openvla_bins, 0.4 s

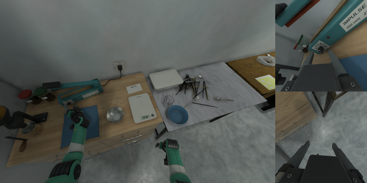R 185 430 745, 0 55 84, 94 27 -18, 80. L -494 106 725, -71 -32 62, 62 14 78, 51. Base. Camera 1562, 0 -55 -84

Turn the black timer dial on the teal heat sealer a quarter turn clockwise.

128 128 128 128 128 128 255 156 145 102 128 128 128 255 128 128 128
